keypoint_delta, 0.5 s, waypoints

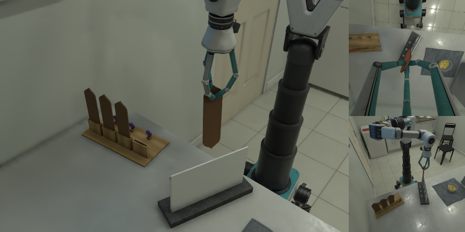R 107 514 762, 0 100 1, 39 1 -92, 1, tips 0 -9 199, 4 3 198, -5 3 198. Base. Camera 1682, 0 61 79, 100 1 0

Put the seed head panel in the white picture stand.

R530506479497500502503500495t500516495i493487495m506489496 B500500500
